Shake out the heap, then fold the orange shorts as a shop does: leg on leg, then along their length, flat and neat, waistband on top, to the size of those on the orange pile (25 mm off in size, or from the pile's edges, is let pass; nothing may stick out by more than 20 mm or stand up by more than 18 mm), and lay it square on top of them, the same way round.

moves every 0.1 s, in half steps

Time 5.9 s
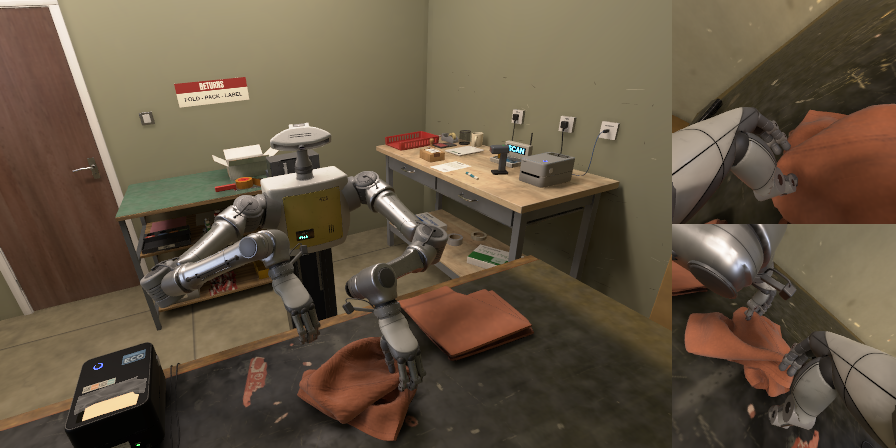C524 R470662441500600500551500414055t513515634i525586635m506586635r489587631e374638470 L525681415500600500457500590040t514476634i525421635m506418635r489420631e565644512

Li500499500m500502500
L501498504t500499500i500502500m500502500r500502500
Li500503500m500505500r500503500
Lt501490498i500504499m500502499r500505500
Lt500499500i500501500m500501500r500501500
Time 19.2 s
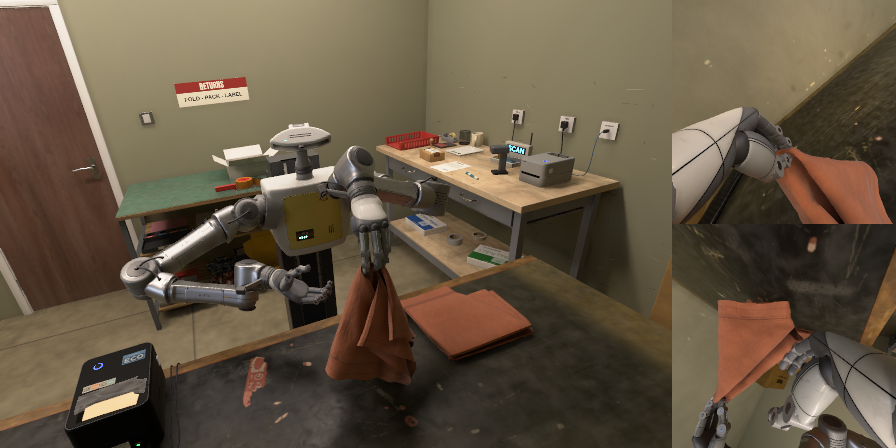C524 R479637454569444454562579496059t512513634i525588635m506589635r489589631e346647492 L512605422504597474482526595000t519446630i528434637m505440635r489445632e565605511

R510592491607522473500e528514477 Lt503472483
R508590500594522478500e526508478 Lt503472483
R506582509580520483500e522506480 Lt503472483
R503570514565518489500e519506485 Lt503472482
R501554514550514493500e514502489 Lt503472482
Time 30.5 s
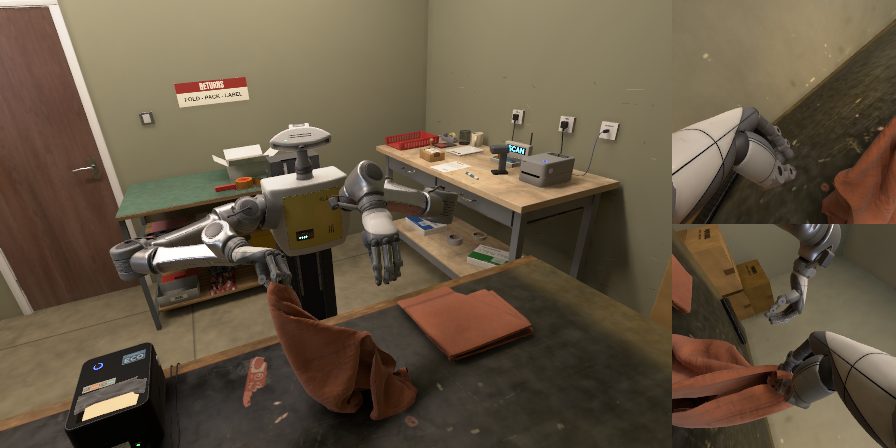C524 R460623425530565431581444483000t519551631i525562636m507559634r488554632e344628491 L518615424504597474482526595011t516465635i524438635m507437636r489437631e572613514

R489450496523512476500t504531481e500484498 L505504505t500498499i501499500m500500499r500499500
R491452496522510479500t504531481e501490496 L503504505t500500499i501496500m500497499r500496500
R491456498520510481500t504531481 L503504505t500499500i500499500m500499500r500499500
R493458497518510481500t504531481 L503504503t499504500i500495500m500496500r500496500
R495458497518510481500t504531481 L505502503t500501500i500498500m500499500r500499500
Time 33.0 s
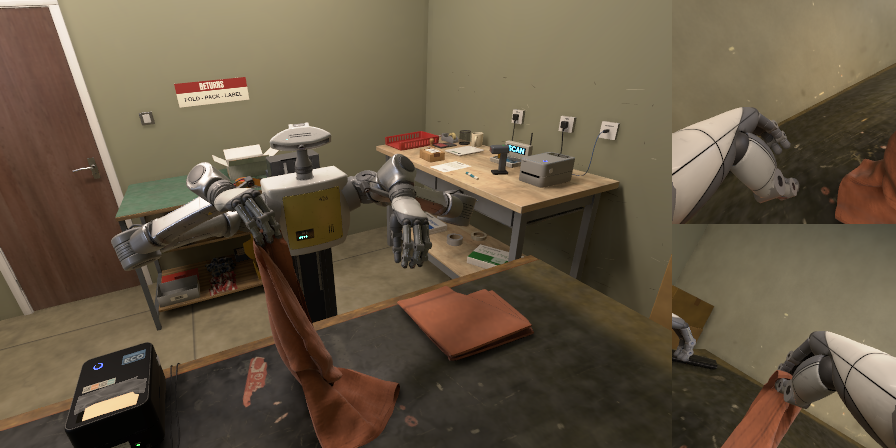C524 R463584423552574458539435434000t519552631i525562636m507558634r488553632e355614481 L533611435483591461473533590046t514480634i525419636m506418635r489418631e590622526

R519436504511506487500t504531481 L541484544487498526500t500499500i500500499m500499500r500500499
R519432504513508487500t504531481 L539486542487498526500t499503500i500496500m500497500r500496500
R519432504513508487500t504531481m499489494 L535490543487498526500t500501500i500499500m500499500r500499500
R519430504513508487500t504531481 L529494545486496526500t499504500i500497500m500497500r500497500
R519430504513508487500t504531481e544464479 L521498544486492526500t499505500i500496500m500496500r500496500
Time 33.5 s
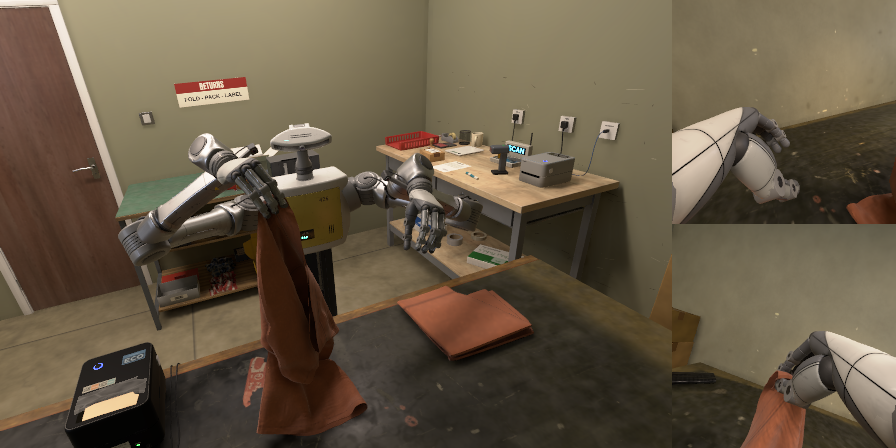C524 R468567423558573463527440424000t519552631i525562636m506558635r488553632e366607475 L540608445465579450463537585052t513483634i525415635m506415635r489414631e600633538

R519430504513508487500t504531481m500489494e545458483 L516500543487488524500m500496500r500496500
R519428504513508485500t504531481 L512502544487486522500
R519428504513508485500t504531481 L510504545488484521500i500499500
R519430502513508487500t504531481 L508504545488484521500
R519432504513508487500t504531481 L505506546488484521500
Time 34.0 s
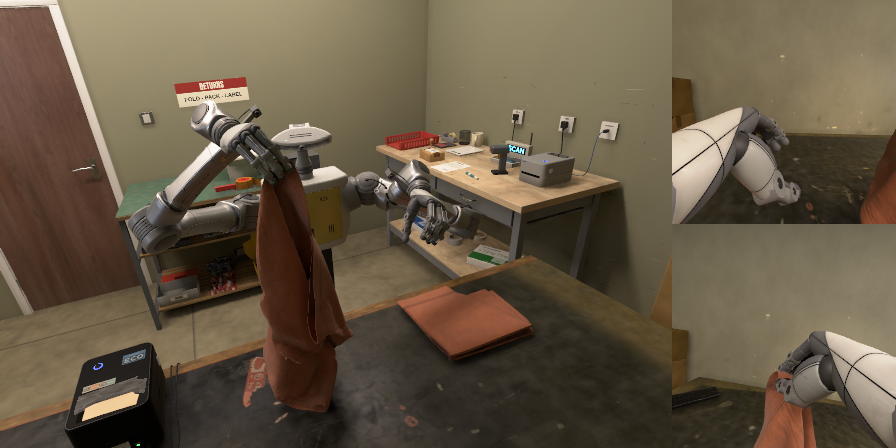C524 R473550423565569469515448416000t519552631i525562636m506558635r488553632e377597471 L543609456458565436444537574059t512487634i525412635m506412635r489411631e603645545

R517434504513508487500t504531481 L502506545488484519500
R515436505511508487500t504531481 L500508543490484519500
R515440505511506487500t504531481 L497508542490484517500
R513442503511506487500t504531481 L495510540490486517500
R513446503509506488500t504531481 L495512538491486516500e491534506
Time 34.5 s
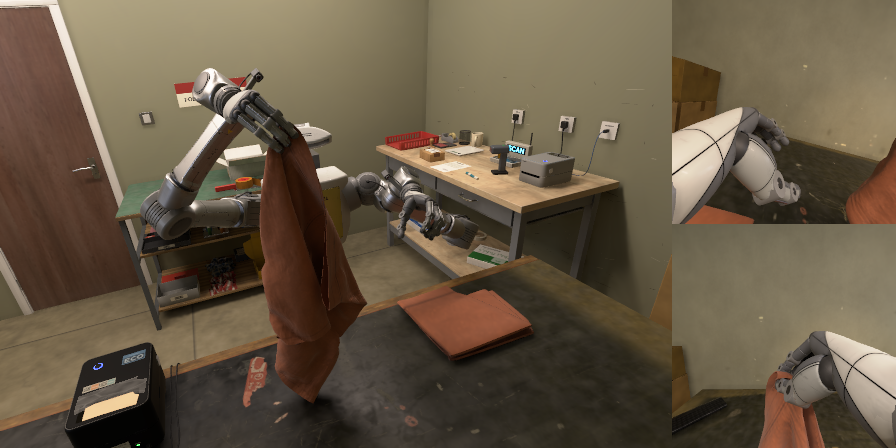C524 R478536423570566473505457410000t519552631i525563636m506558635r488554632e389587471 L543610465458552426430534563059t512487634i525412635m506411635r489411631e602655549

R513450503510506489500t504531481 L489508533491488512500e458564479
R511454504508506490500t504531481 L489508531490490511500e401610447
R509460502506506492500t504531481 L487504526490492511500e335640417
R504468501506504492500t504531481 L488504521492492510500e277634406
R505474503505502495500t504531481m500489494 L491514516498492509500e268600419
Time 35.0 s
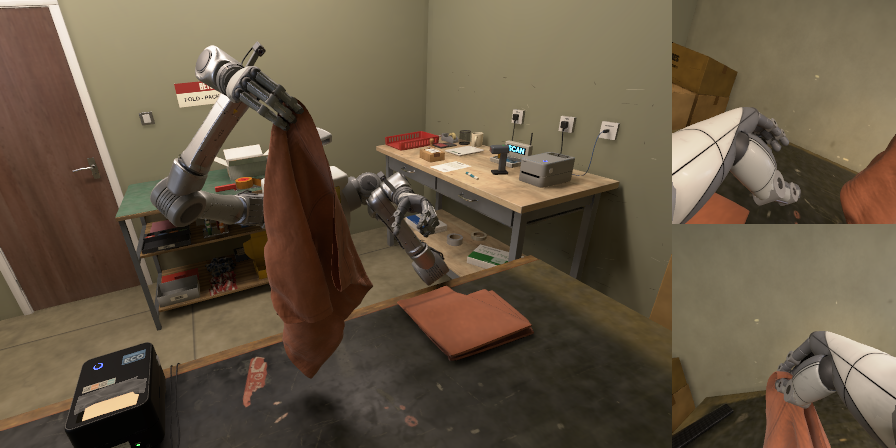C524 R481524424575562475498464407000t519552630i525563637m506558635r488554632e397579472 L541611473459540418422531554059t512487634i525412635m506411635r489411631e573681535

R501484504t504531481 L494516510e348552457
R505510495499500502500t504531481 L508500498500500500500 B500500500
Rt504531481 L507498503
R495502505t504531481
Rt504531481
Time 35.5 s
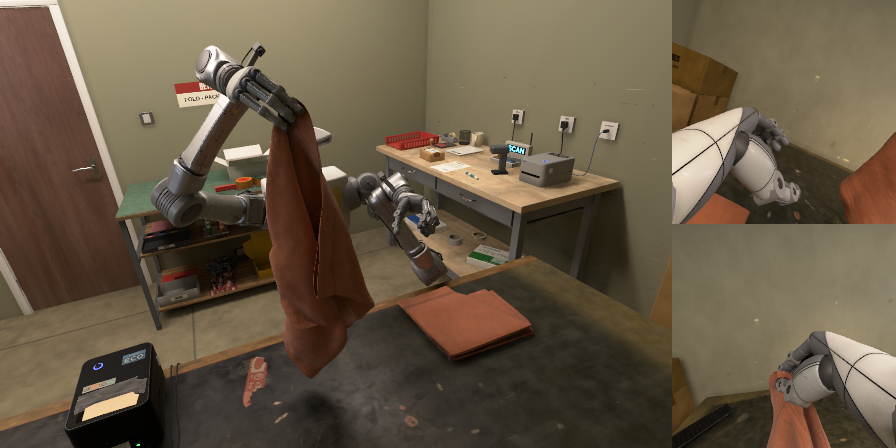C524 R481525423574562475498464407000t519552631i525563637m507558635r488554632e397579472 L542611472460541418422531554059t512487634i525412635m506411635r489411631e572681535

Rt504531481
Rt504531481
Rt504531481
Rt504530481
Rt504531481i494470486
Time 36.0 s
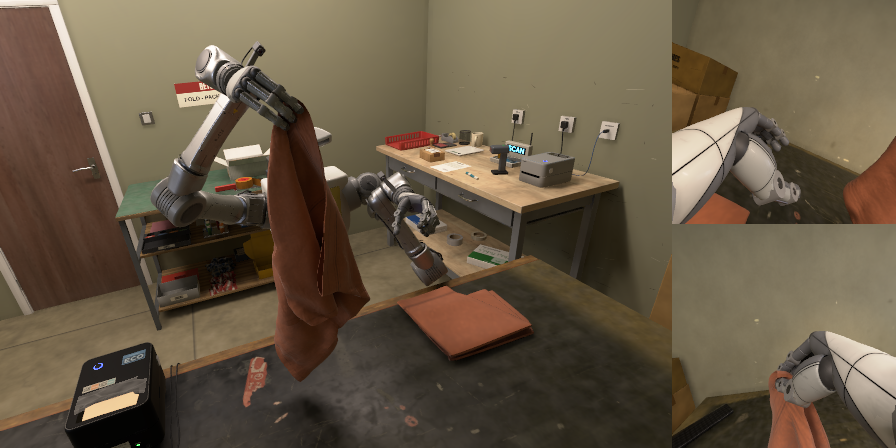C524 R481525423574562475498464407000t519552631i526563637m507558635r488554632e397579472 L542611472460541418422531554059t512487634i525412635m506411635r489411631e572681535

Rt504531481
Rt504531481
Rt504531481m499488494r500499499
Rt504531481
Rt504531481
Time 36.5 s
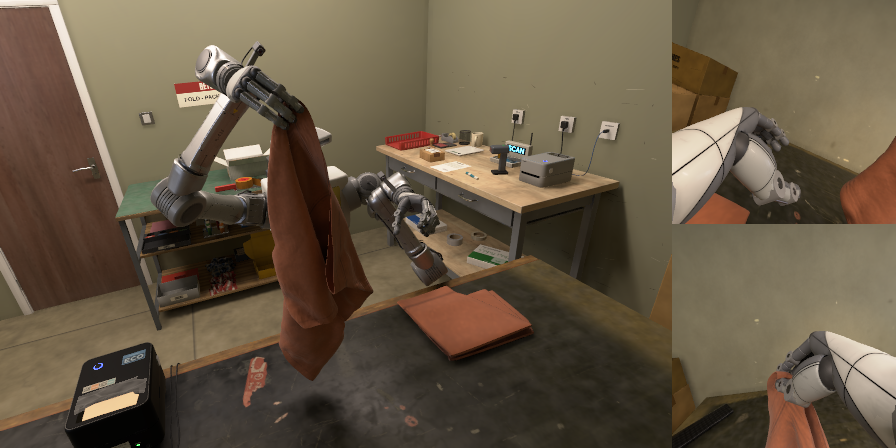C524 R481525423574562475498464407000t519553631i527563637m506558635r488554631e397579472 L542611473460541418422531554059t512487634i525412635m506411635r489411631e572681535

Rt504531480m500488493
Rt504531480r500499500
Rt504531480
Rt504531481
Rt504531481
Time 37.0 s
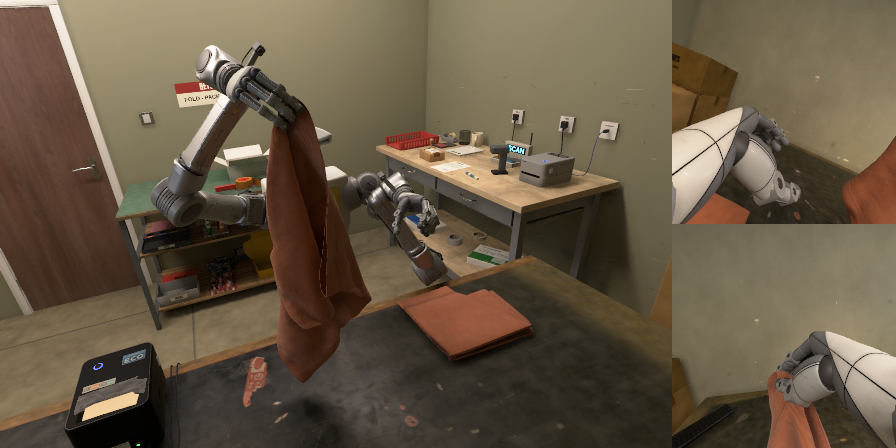C524 R481525423574562475498464407000t519553631i527563637m507558635r488553632e397579472 L542611473460541418422531554059t512487634i525412635m506411635r489411631e572681535

Rt504531481
Rt504531480
Rt504531480
Rt504531481
Rt504531481
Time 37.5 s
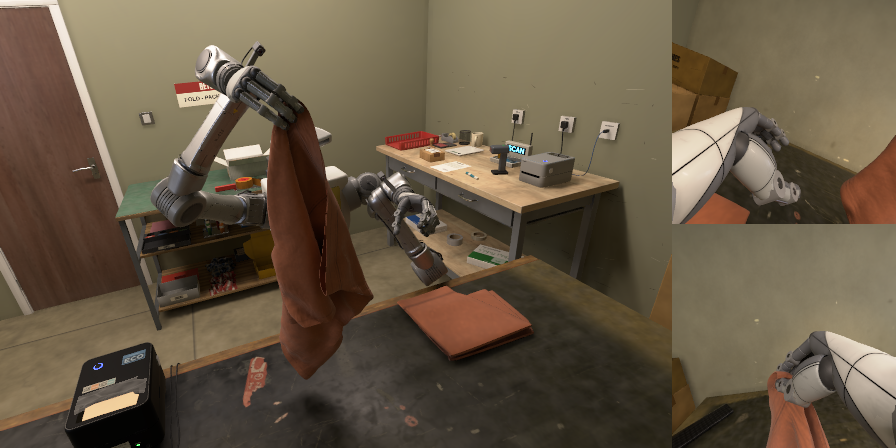C524 R481525423574562475498464407000t519553631i527563637m507558635r488553632e397579472 L542611473460541418422531554059t512487634i525412635m506411635r489411631e572681535

Rt504531481
Rt504531480
Rt504531480
Rt504531481
Rt504531481
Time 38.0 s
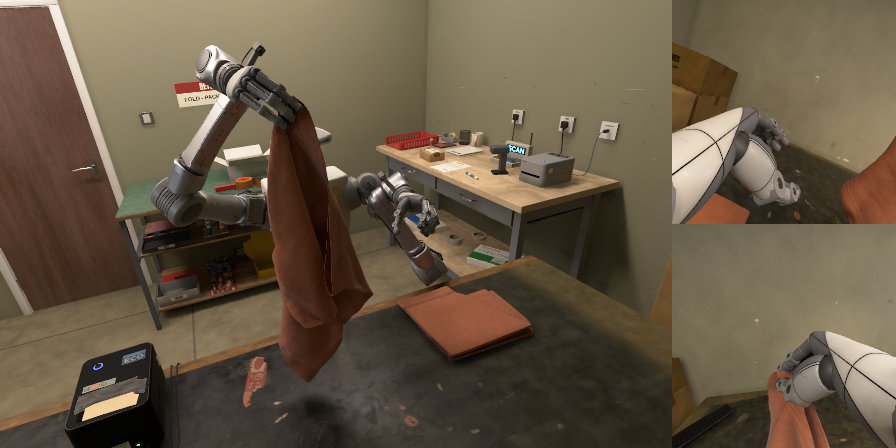C524 R481525423574562475498464407000t519553631i527562637m507558635r488553632e397579472 L542611473460541418422531554059t512487634i525412635m506411635r489411631e572681535

Rt504531481
Rt504531480
Rt504531480
Rt504531481
Rt504531481
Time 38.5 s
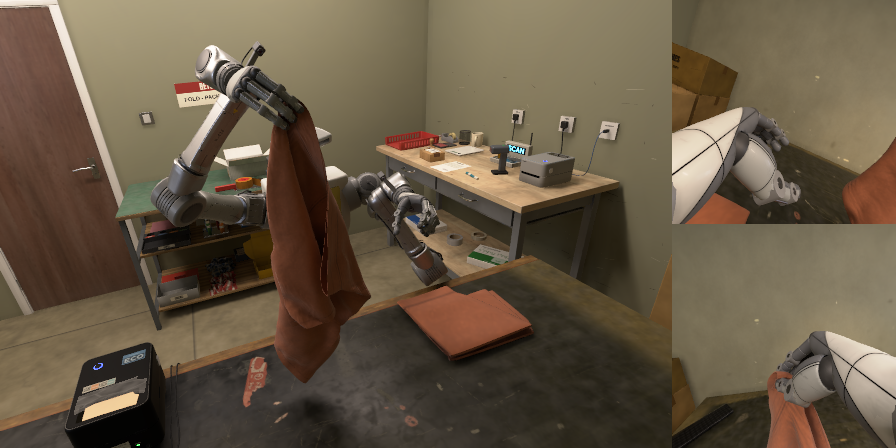C524 R481525423574562475498464407000t519553631i527563637m507558635r488553632e397579472 L542611473460541418422531554059t512487634i525412635m506411635r489411631e572681535

Rt504531481
Rt504531480
Rt504531480
Rt504531481
Rt504531481
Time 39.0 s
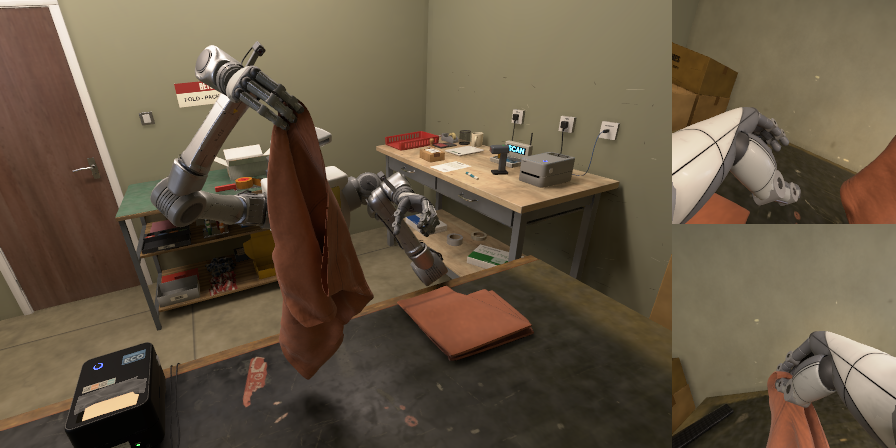C524 R481525423574562475498464407000t519553631i527563637m507558635r488553632e397579472 L542611473460541418422531554059t512487634i525412635m506411635r489411631e572681535

Rt504531481
Rt504531480
Rt504531480
Rt504531481
Rt504531481
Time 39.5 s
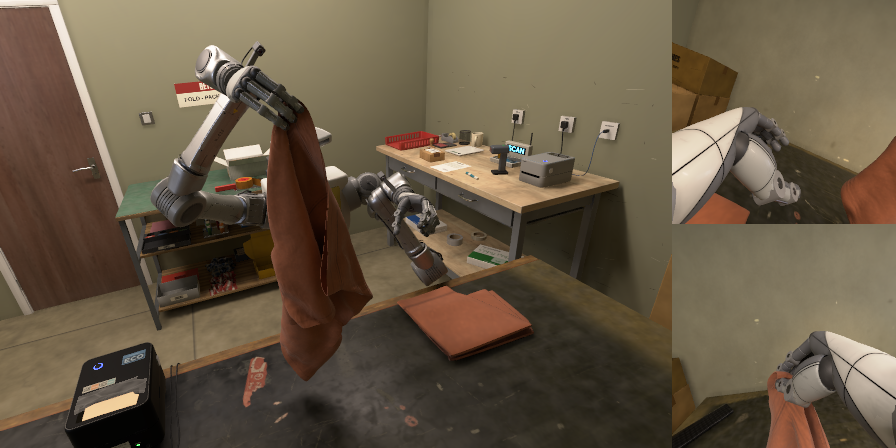C524 R481525423574562475498464407000t519553631i527563637m507558635r488553632e397579472 L542611473460541418422531554059t512487634i525412635m506411635r489411631e572681535

Rt504531481
Rt504531480
Rt504531480
Rt504531481
Rt504531481
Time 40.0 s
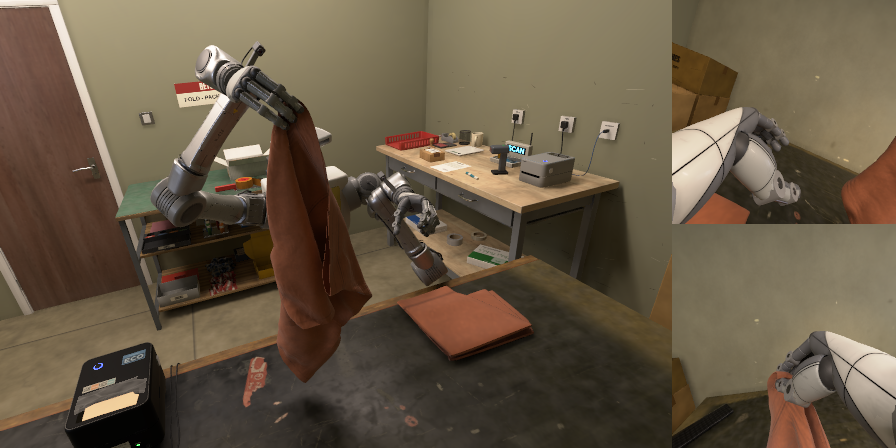C524 R481525423574562475498464407000t519553631i527563637m507558635r488553632e397579472 L542611473460541418422531554059t512487634i525412635m506411635r489411631e572681535

Rt504531481
Rt504531480
Rt504531480
Rt504531481
Rt504531481
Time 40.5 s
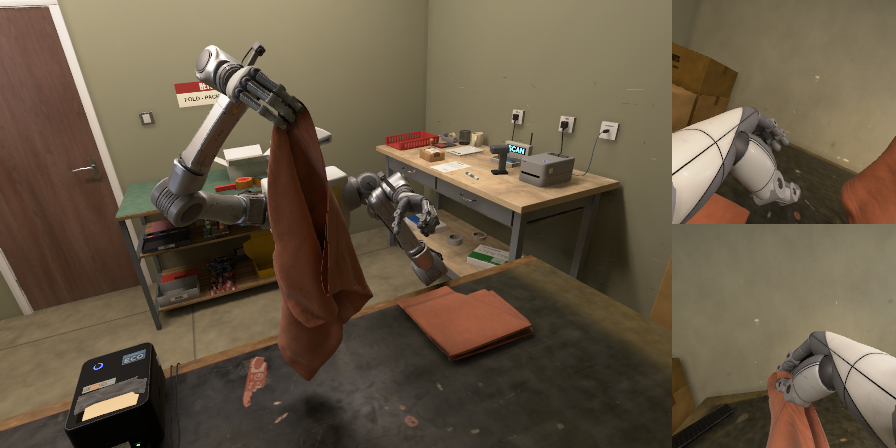C524 R481525423574562475498464407000t519553631i527563637m507558635r488553632e397579472 L542611473460541418422531554059t512487634i525412635m506411635r489411631e572681535

Rt504531481
Rt504531480
Rt504531480
R500496508500496500500t504531481 L505488497502502500500
R499496513500490500500t504531481 L511474487504506499500
R497496515500486500500t504531481 L513462478505512497500
R497496515502484500500t504531480 L514456474505514497500
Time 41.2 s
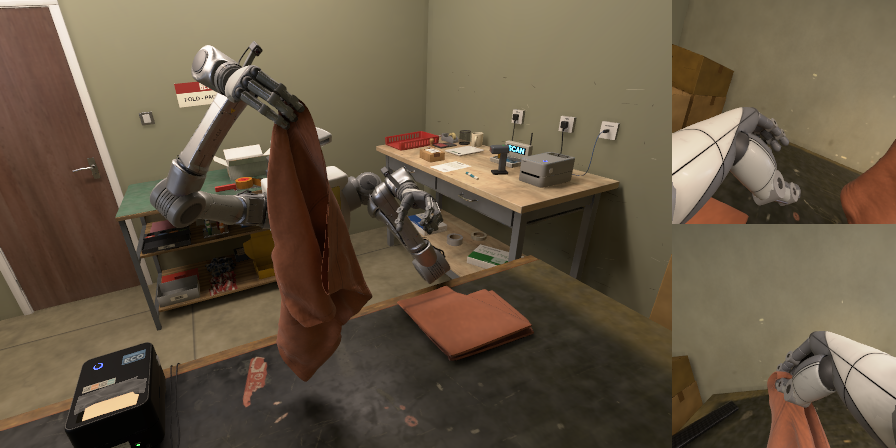C524 R481525424575562478502464407000t519553631i527563637m507558635r488553632e396579472 L544608470458542420423531556059t512487634i525412635m506411635r489411631e573677532

R498496517502480500500t504531480 L516452474505514495500
R498496519500478500500t504531481 L518450471505516495500
R499496521500478500500t504531481 L517448469507518494500
R499496523500476500500t504531481 L517450469507518494500
R499494523500474500500t504531481 L517458469507520494500
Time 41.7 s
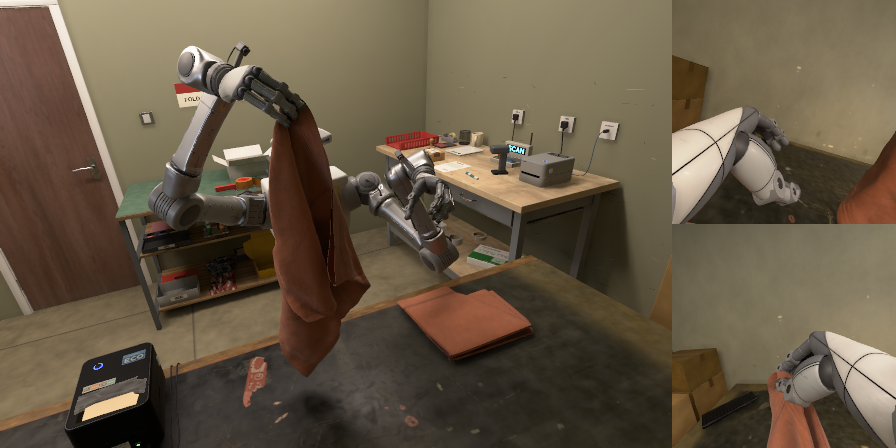C524 R481525429578562492519464408000t519553631i527562637m507558635r488553632e395581471 L547596462449550430434530569059t512487634i525412635m506411635r489411631e578663527

R497494523500472500500t504531481 L516468470507522494500
R498494525500472500500t504531481 L514478470507524496500
R498496525502472500500t504531481 L512484471505528497500
R500496525502472500500t504531481i492470486 L508490472503530497500
R500496525500472500500t504531481 L506490472503532497500
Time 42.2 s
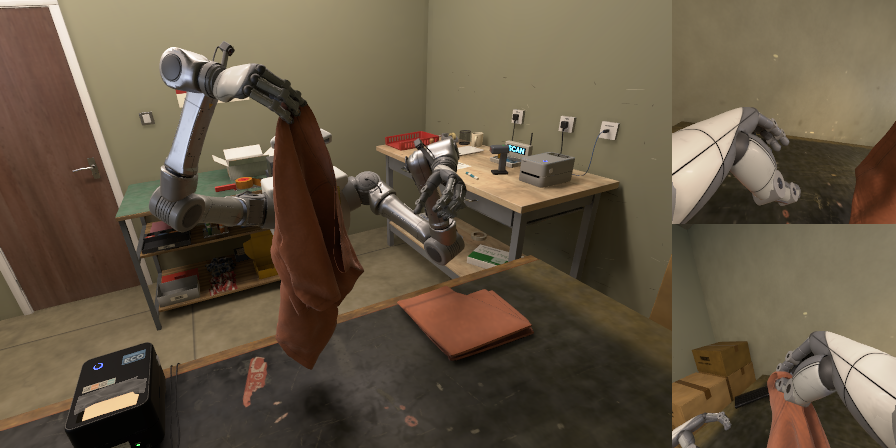C524 R481524435577562513542465416000t519553631i527562637m507559636r488553632e396582471 L550590454436556448455527585059t512487634i525412635m506411635r489411631e581654525

R500496525500470498500t504531481m499487493 L501492471504532499500
R500496525500472500500t504531481r500498500 L498492472504532499500
R499494523500474500500t504531480 L494494473502530500500
R500494525500474500500t504531480i492469485 L492494475502528500500
R501496522500476500500t504531480m499486492 L491494478502526500500
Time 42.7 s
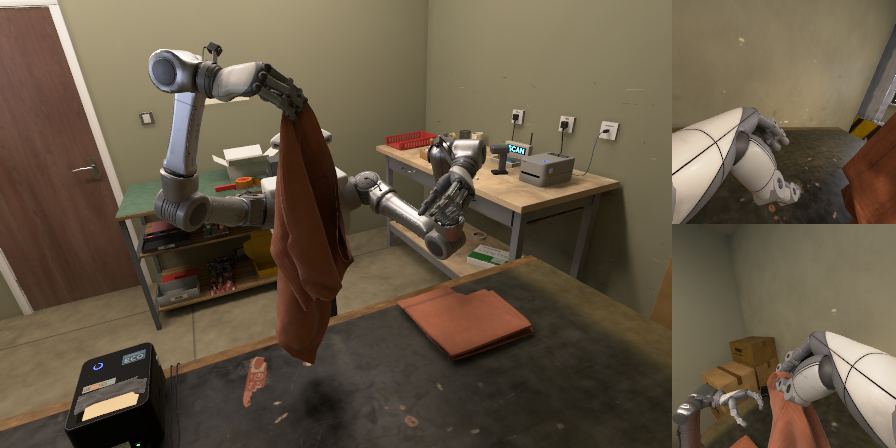C524 R480524441572561531561464429000t519553631i527562637m507559636r488553632e400582470 L549589447425559470481525595059t512487634i525412635m506411635r489411631e581647522

R501496520502476500500t504531480 L489496480501526498500
R498496519502478500500t504531480 L488496482501524498500
R500496518500480500500t504531480 L486496485504520499500
R500494518500484500500t504531480 L487496489502518500500
R500496516500486500500t504531480 L488498493502516500500
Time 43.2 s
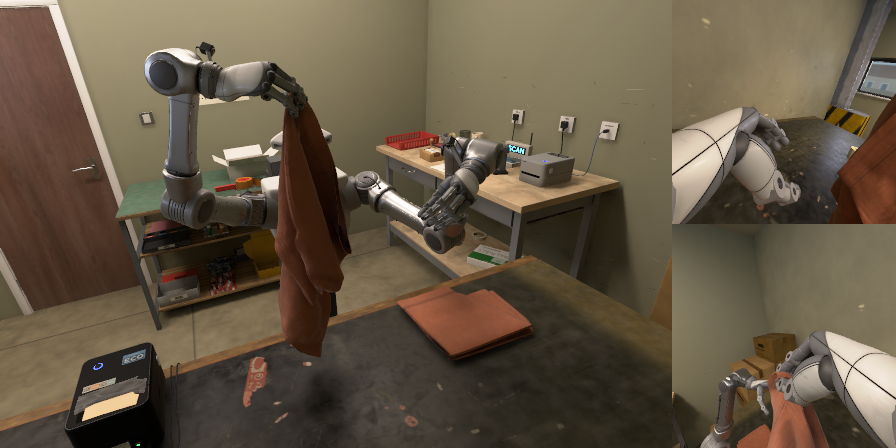C524 R480523446565561545573465441000t519553631i527562637m507559636r488552632e404581470 L546588442421560488502522598059t512487634i525412635m506411635r489411631e578640519

R499496513500490500500t504531480 L493498496
Rt504531480 L496498501500504500500
Rt504531480
Rt504531480
Rt504531480
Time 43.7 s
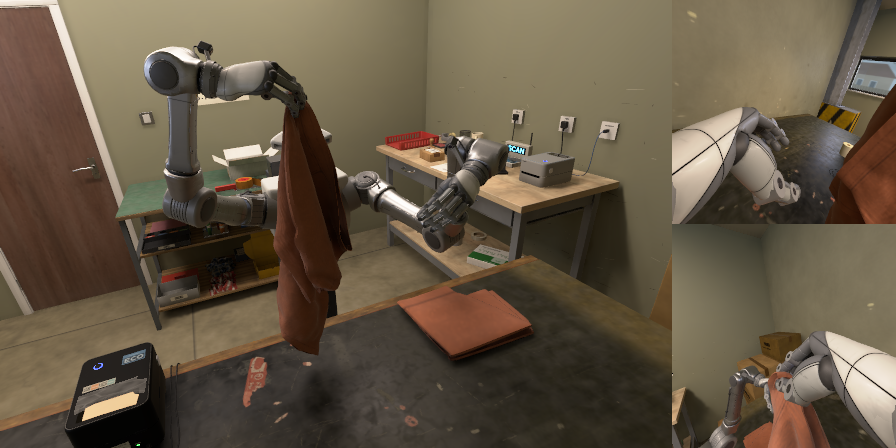C524 R480523447563561547575465444000t519553631i527562637m507559636r488552632e405580470 L545588442420560492507522597059t512487634i525412635m506411635r489411631e578638518

Rt504531480 L500498502
Rt504531480
R499498504t504531480
Rt504531480
Rt504531480
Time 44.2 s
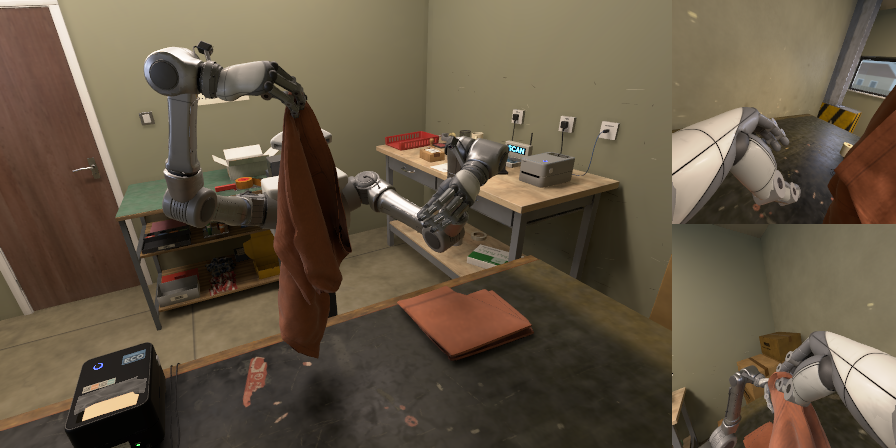C524 R480523447563561547575465444000t519553631i527562637m507559636r488552632e405580470 L545588442420560492507522597059t512487634i525412635m506411635r489411631e577638518

Rt504531480
Rt504531480
Rt504531480
Rt504531480
Rt504531480
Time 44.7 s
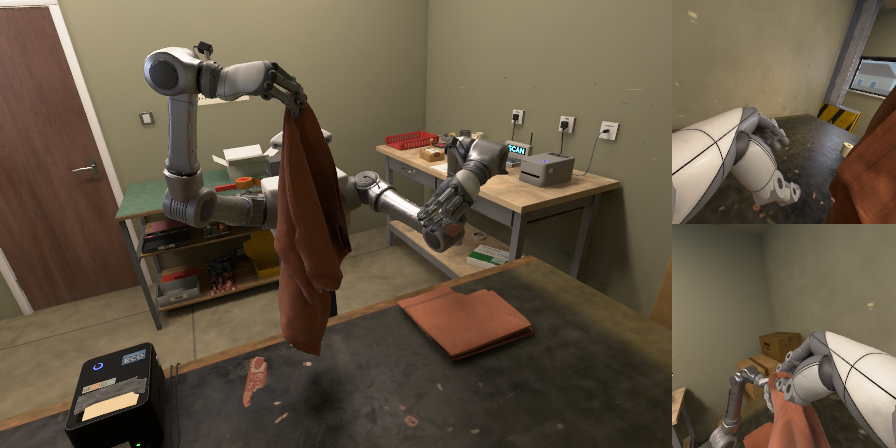C524 R480523447564561547575465444000t519553631i527562637m507559636r488552632e405580470 L545588442420560492506522597059t512487634i525412635m506411635r489411631e577638518

Rt504531480
Rt504531480
Rt504531480
Rt504531480
Rt504531480
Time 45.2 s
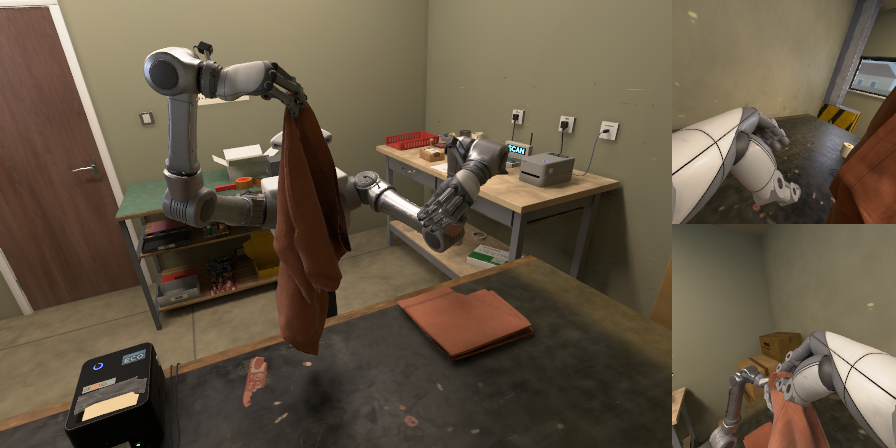C524 R480523447564561547575465444000t519553631i527562637m507559636r488552632e405580470 L545588442420560492506522597059t512487634i525412635m506411635r489411631e577638518

Rt504531480
Rt504531480
Rt504531480
Rt504531480
Rt504531480
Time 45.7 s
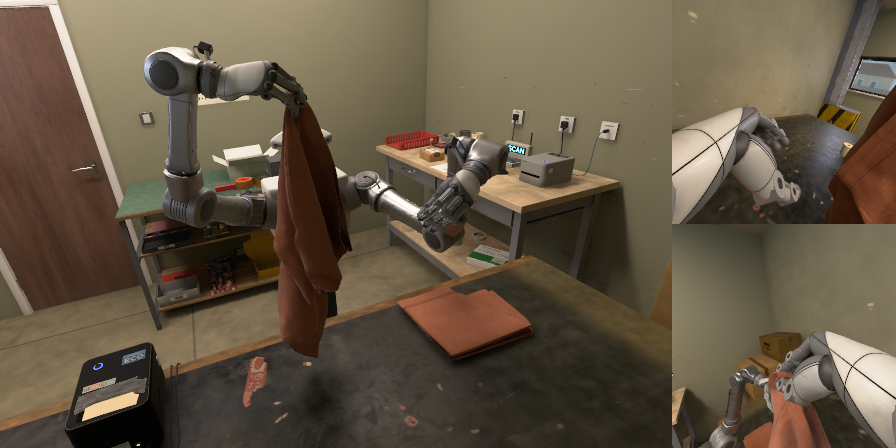C524 R480523447564561547575465444000t519553631i527562637m507559636r488552632e405580470 L545588442420560492506522597059t512487634i525412635m506411635r489411631e577638518

Rt504531480
Rt504531480
Rt504531480
Rt504531480
Rt504531480
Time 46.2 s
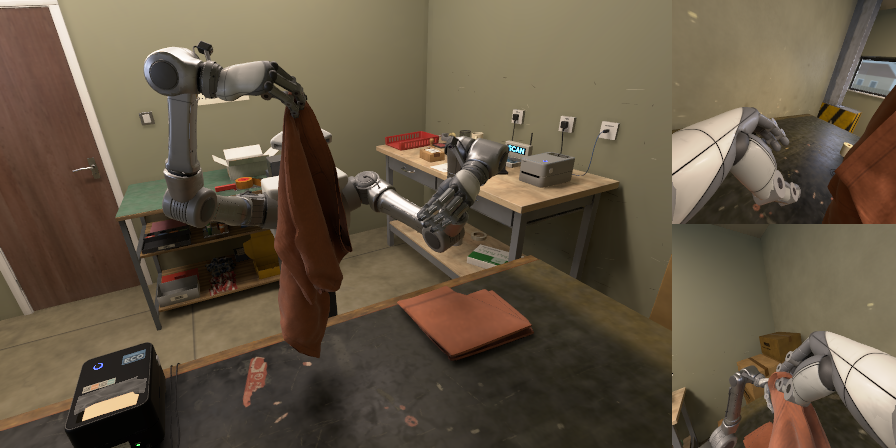C524 R480523447564561547575465444000t519553631i527562637m507559636r488552632e405580470 L545588442420560492506522597059t512487634i525412635m506411635r489411631e577638518

Rt504531480
Rt504531480
Rt504531480
Rt504531480
Rt504531480
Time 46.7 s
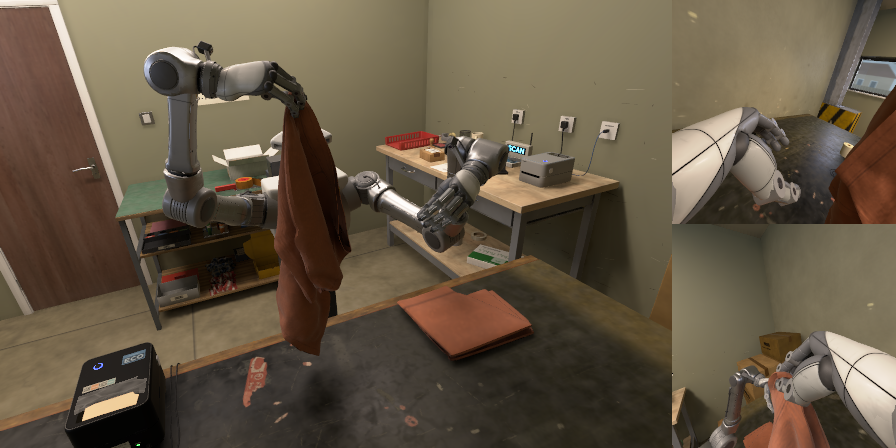C524 R480523447564561547575465444000t519553631i527562637m507559636r488552632e405580470 L545588442420560492506522597059t512487634i525412635m506411635r489411631e577638518

Rt504531480
Rt504531480
R499498504t504531480
Rt504531480
Rt504531480e495500497 Le496498499
Rt504531480
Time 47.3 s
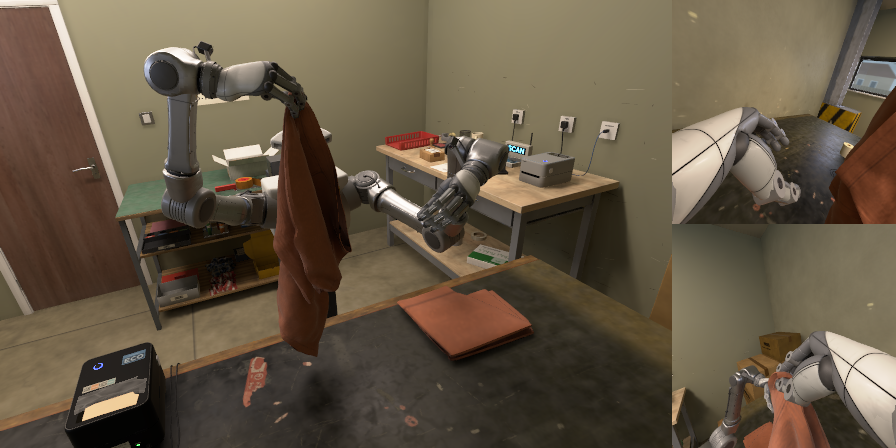C524 R480523447564561547575465444000t519553631i527562637m507559636r488552632e404580470 L545588442420560492506522597059t512487634i525412635m506411635r489411631e577638518

R499498504t504531480e492500492 Le499498502
R499500502t504531480e491502490 L501502504e499498504
Rt504531480e489500488 Le499496504
Rt504531480e489502490 Le499496504
Rt504531480e489500490 Le499494506
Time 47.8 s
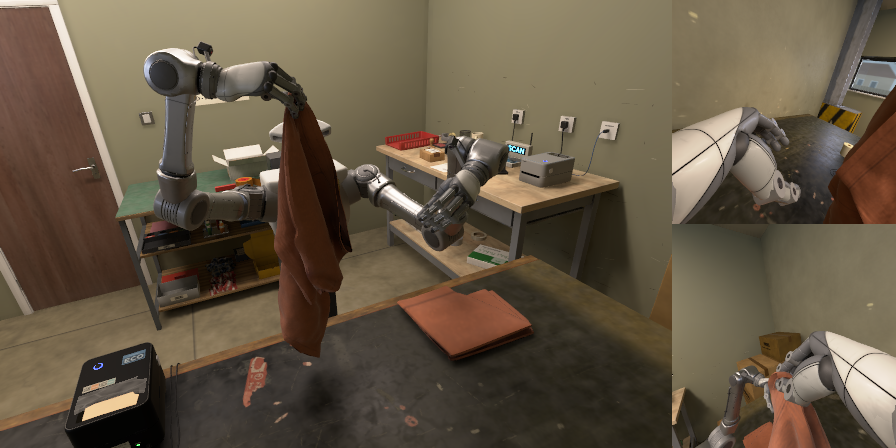C524 R480524447564561547575465444000t519553631i527562637m507559636r488552632e401580468 L545589442420560492506522597059t512487634i525412635m506411635r489411631e577638519

Rt504531480e489500488 Le497494507
Rt504531480e487498489 Le496492507
Rt504531480e486498491 Le496492509
Rt504531480e486496491 Le498490509
Rt504531480e488496493 Le496490511
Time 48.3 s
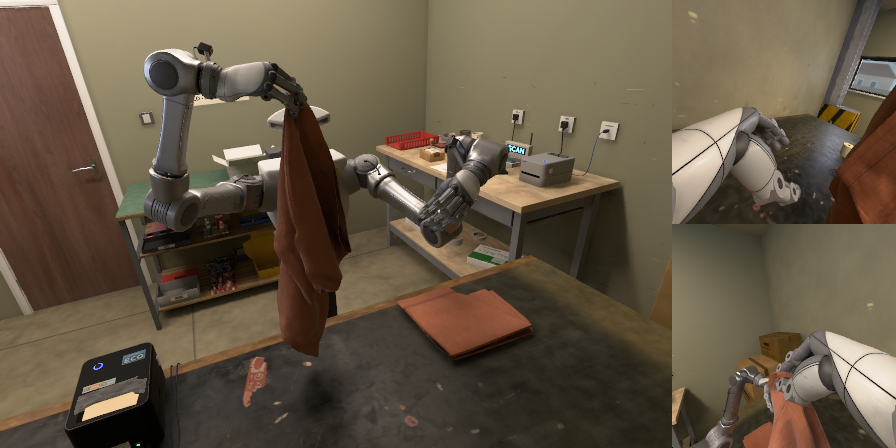C524 R480524447564561547575465444000t519553631i527562637m507559636r488552632e396580465 L545589442420560492506522597059t512487634i525412635m506411635r489411631e577636522

Rt504531480e488496493 Le496488511
Rt504531480e488496493 Le494488512
Rt504531480e486494495 Le494486512
Rt504531480e486494495 Le494486512
Rt504531480e489492496 Le494486512
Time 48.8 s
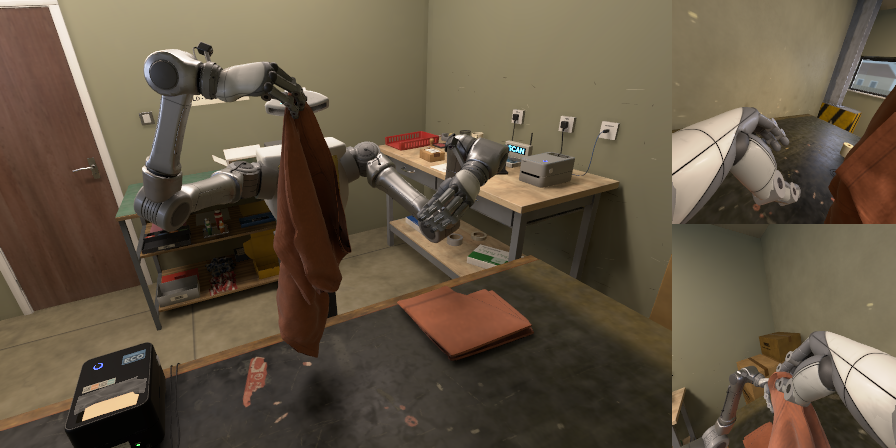C524 R480524447564561547575465444000t519553631i527562637m507559636r488552632e391578464 L545589442420560492506522597059t512487634i525412635m506411635r489411631e576633525

Rt504531480e489492498 Le494486512
Rt504531480e491492498 Le494484512
Rt504531480e491494498 Le494484510
Rt504531480e494494499 Le494486508
R499496504t504531480e496494499 L499498502e496488507
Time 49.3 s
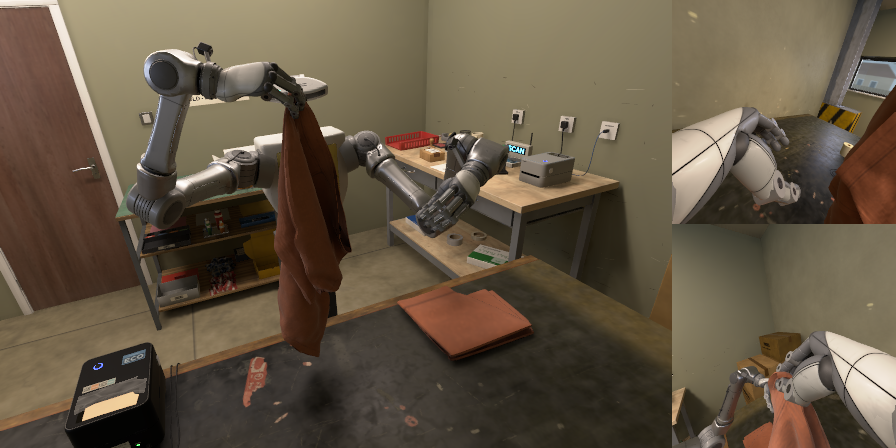C524 R480524447564561547575465444000t519553631i527562637m507559636r488552632e387576464 L545589442420560492506522597059t512487634i525412635m506411635r489411631e575630528

Rt504531480e498494499 Le495486505
Rt504531480
R501496504t504531480e502496500 Le497490503
Rt504531480 L501496504
Rt504531480
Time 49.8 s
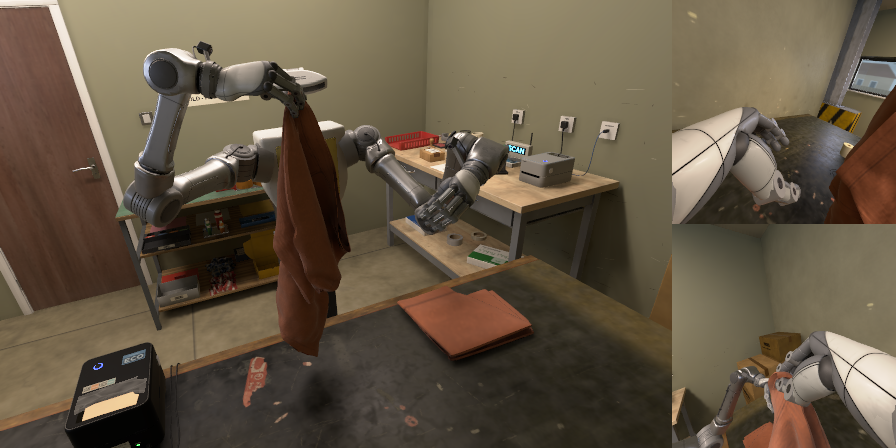C524 R480524447564561547575465444000t519553631i527562637m507559636r488552632e386575464 L545588442420560492507522597059t512487634i525412635m506411635r489411631e574628530

Rt504531480
Rt504531480
Rt504531480
Rt504531480
Rt504531480
Rt504531480
Rt504531480
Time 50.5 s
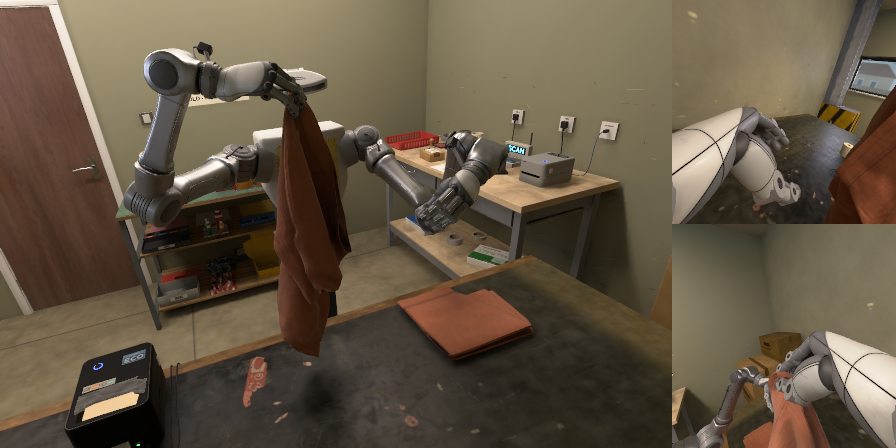C524 R480524447563561547575465444000t519553631i527562637m507559636r488552632e386575464 L545588442420560492506522597059t512487634i525412635m506411635r489411631e574628530

R501496506498498500500t504531480 L499500504
R500494508498494500500t504531480 L495502505503504503500
R500494510500488500500t504531480 L492504508506508509500
R501494512500486500500t504531480 L492504508509512512500
R501494514500484500500t504531480 L490506509509512512500
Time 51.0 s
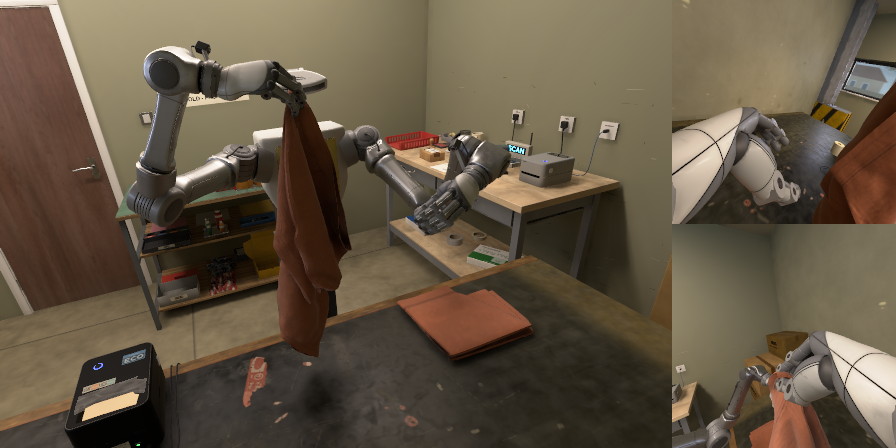C524 R480523449560561552579465450000t519553631i527562637m507559636r488552632e388575464 L543590443417555500511518598059t512487634i525412635m506411635r489411631e573629530

R502492516500482500500t504531480 L486508509509514512500
R500492518500480500500t504531480 L484508510509514514500
R500492518500480500500t504531480 L484510510512516516500
R502492518500478500500t504531480 L482510512512516518500
R502492518500476500500t504531480 L482512512512518518500
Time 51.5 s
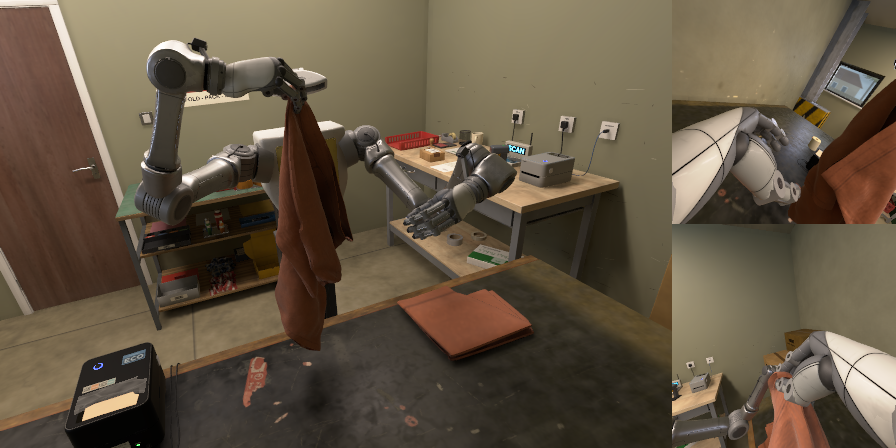C524 R480522453549561562587465465000t519553631i527562637m507559636r488552632e394573462 L538592445411543516522510597059t512487634i525412635m506411635r489411631e571629528

R502492518500476500500t504531480 L482512510512518518500
R501492520500474500500t504531480 L480512511515520519500
R501492522500474500500t504531481 L478512513515520519500
R501492522500474500500t504531481 L478514513515518519500
R503492520500476500500t504531481 L478514513512518518500
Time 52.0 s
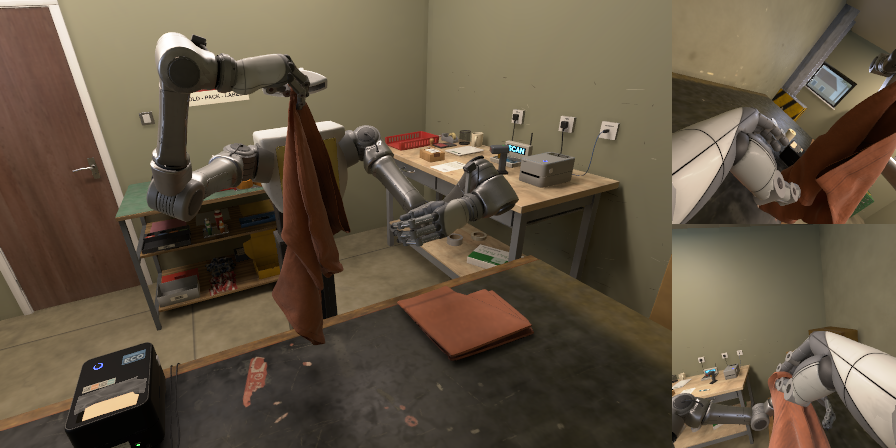C524 R479521457536561571592465483000t519553631i527563637m507559636r488552632e402571461 L534595448410526534536504593059t512487634i525412635m506411635r489411631e567630527

R503490520498476500500t504531481 L478512513512518518500
R503492520498476500500t504531481 L480512513512518518500
R501492520500476500500t504531481 L480512511512518518500
R501492520500478500500t504531481 L480512511512516518500e495496495
R502492518500480500500t504531481 L482510510512516516500e502492500
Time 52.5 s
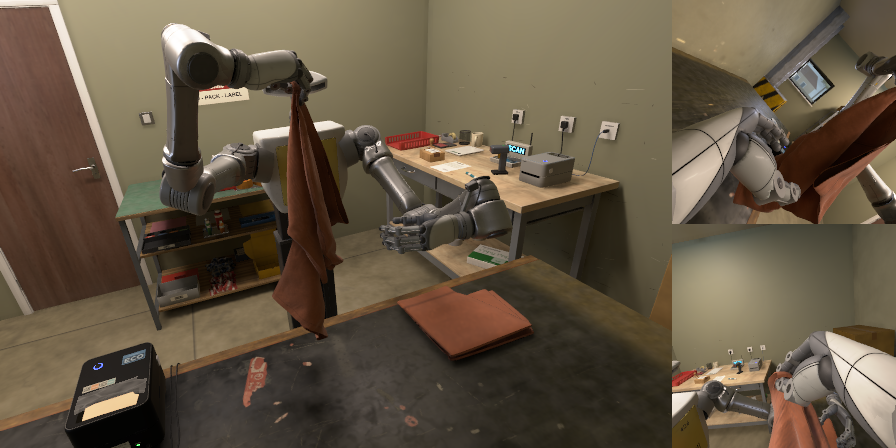C524 R479519462520561577593465504000t519553631i527563637m508560636r488552632e410568460 L528598451414505551551500586059t512487634i525412635m506411635r489411631e563632526

R502492518500482500500t504531481 L484510512511514514500e501494498
R502494518500482500500t504531481 L486508511509512512500e497496495
R501496514500484500500t504531481 L486508509509512510500e499494496
R501494512500486500500t504531481 L488506509507510511500e501494496
R500496510500490500500t504531481 L491504506506508507500e501492498
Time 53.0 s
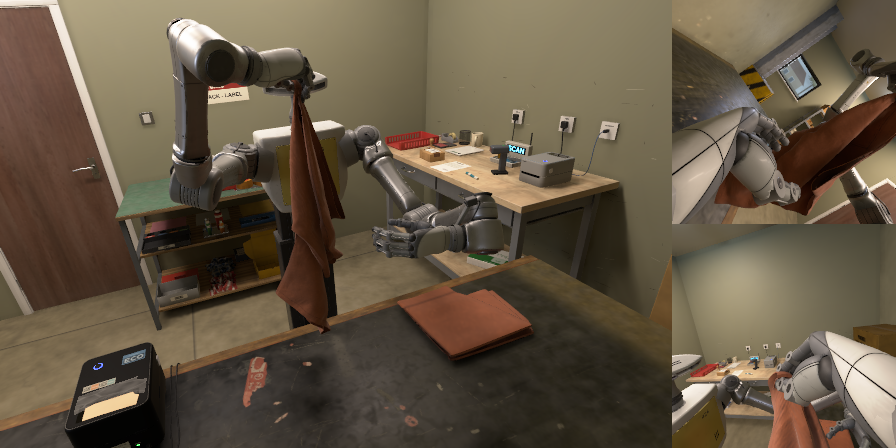C524 R479518465509561579592465517000t519553631i527563637m508560636r488552632e416566460 L525600453420492560560500580059t512487634i525412635m506411635r489411631e563632526

R500496508498494500500t504531481 L495502505
Rt504531481
Rt504531481
Rt504531481
Rt504531481
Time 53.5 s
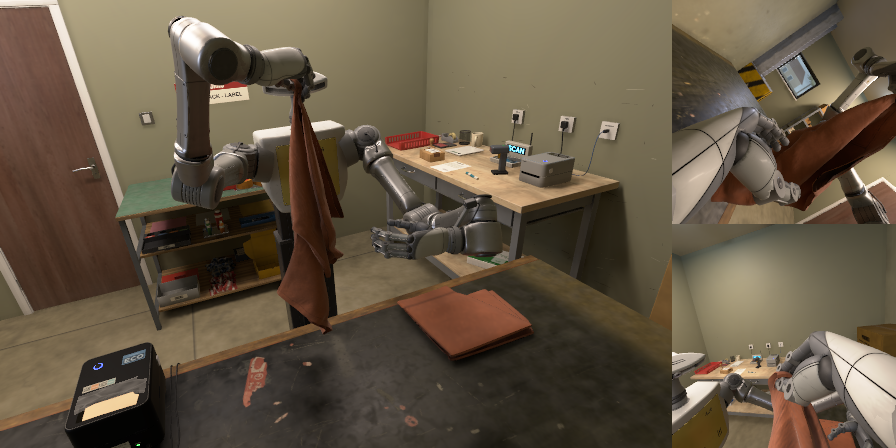C524 R479518465507561579592465519000t519553631i527563637m508560636r488552632e417565460 L524600453421492561561499579059t512487634i525412635m506411635r489411631e563632526

Rt504531481
Rt504531481 L499498504
Rt504531481 L497496505
Rt504531481
Rt504531480 L499498502
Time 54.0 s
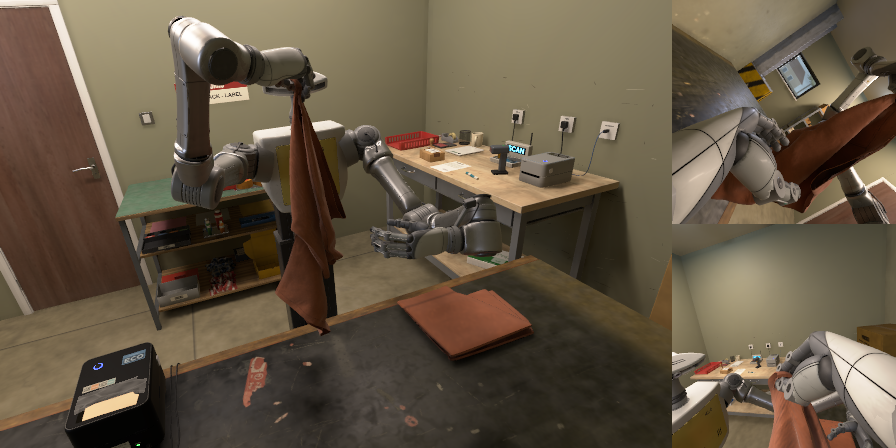C524 R479518465507561579592465519000t519553631i527563637m508560636r488552632e417565460 L524600454421492561561499579059t512487634i525412635m506411635r489411631e563632526

Rt504531480
Rt504531481
Rt504531481
Rt504531481
Rt504531481
